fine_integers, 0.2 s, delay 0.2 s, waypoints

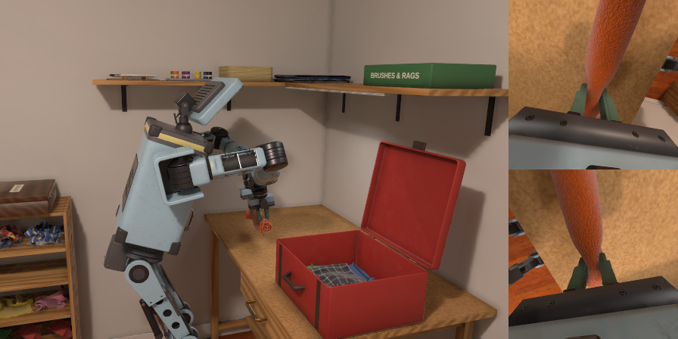R 428 12 129, 15 -1 -99, 99 0 15, 22. L 433 183 129, 14 -1 -99, -99 -1 -14, 23. Base. Camera -142 -1782 767, 27 94 -21, 96 -28 2
42754,1193,12922,21446,21375,1546,2237,43343,18261,12854,-21581,21451,-1563,2252,0,0,0

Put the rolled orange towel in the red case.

43288,445,15364,21728,21396,1215,1889,43880,17550,15288,-21624,21732,-1196,2003,53,0,-1
